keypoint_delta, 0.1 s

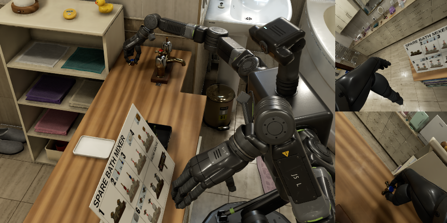R -150 974 1558, 0 100 0, -99 0 -16, 7, tips 15 31 124, 15 62 126, 7 44 66, -10 40 59, -21 40 53. L 91 624 500, 0 100 0, 99 0 16, 96, tips 15 12 123, 21 -106 124, 4 -106 125, -13 -107 122, -28 -104 102. Base. Camera 1838, 1 64 77, 100 -2 0

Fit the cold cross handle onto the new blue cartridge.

R525477513493501495506501504t502510498i502490497m500501498r500501498l500501498 L501500500499500500499500500 B500500500
